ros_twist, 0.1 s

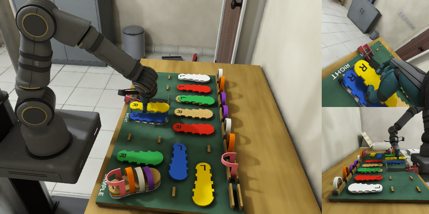R 359 184 63, -3 0 -100, 0 100 0, 22, tips 13 15 91, 14 62 92, 5 37 55. Base. Camera 488 -570 650, -8 79 -61, 99 10 1

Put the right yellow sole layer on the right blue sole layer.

twist: {linear: {x: -0.003, y: -0.014, z: -0.006}, angular: {x: 0.00, y: 0.00, z: 0.00}}
gripper: {position: 0.007}
thumb: {thumb_x: 0.000, thumb_y: 0.000, thumb_z: 0.000}
index: {index_x: 0.000, index_y: 0.000, index_z: 0.000}
middle: {middle_x: 0.000, middle_y: 0.000, middle_z: 0.000}
cmd_vel: {linear: {x: 0.000, y: 0.000}, angular: {z: 0.00}}
